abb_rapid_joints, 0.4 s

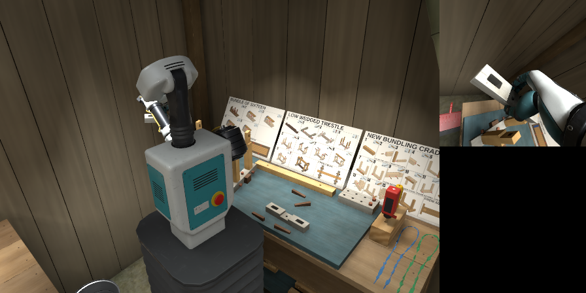R joints 60 2 68 -20 -86 20, 679 -313 334, 12 -11 -99, 87 -46 16, 34, tips 15 23 124, 23 71 125, 5 71 125, -10 43 56, -22 42 51. Torso joints 422. Base. Camera -707 410 960, 70 -54 -47, -64 -77 -7
MoveAbsJ [59.9,1.9,68.3,-19.8,-86.0,19.7], vmax, fine, tool0;
g_MoveTo 33.6;
Set_thumb [14.7,22.6,124.1];
Set_index [22.8,71.3,125.1];
Set_middle [5.4,71.2,124.8];
Set_ring [-10.0,43.1,55.8];
Set_little [-21.8,41.6,50.9];
Set_torso [421.7];
Set_base [0.0,0.0,0.0];

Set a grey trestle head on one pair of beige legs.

MoveAbsJ [59.7,9.2,71.6,-5.5,-89.9,5.2], vmax, fine, tool0;
g_MoveTo 19.0;
Set_thumb [18.1,58.7,110.1];
Set_index [21.2,52.0,119.2];
Set_middle [5.2,52.4,117.8];
Set_ring [-10.3,42.6,55.9];
Set_little [-21.1,40.7,51.7];
Set_base [0.2,0.0,0.0];
